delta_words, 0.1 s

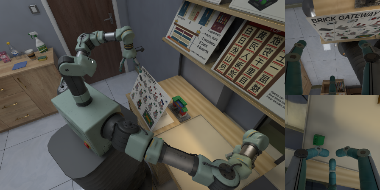R 446 884 338, 0 100 0, -26 0 97, 20, tips 0 -18 133, 16 9 133, -16 9 133. L -124 608 911, 0 100 0, 76 0 -65, 142, tips 0 82 147, 71 -41 147, -71 -41 147. Base. Camera 944, -5 70 71, 100 8 0

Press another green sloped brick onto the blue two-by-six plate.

R right 25 down 13 near 45 cw 17 open 1t500500501i500501500m500500500 L right 0 tipaway 0 B500500500
